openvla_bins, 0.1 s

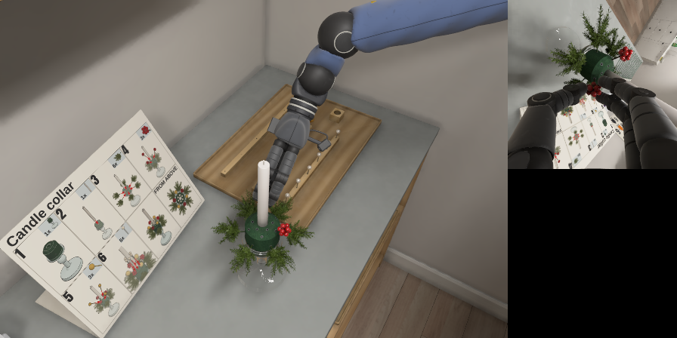R 25 51 894, -39 92 7, -4 6 -100, 15, tips 0 -20 177, 15 19 178, -15 17 177. Base. Camera 898, 0 -68 -73

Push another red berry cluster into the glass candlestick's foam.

128 130 128 128 128 128 0 128 128 128 128 128 128 128 128 128 128 128 128
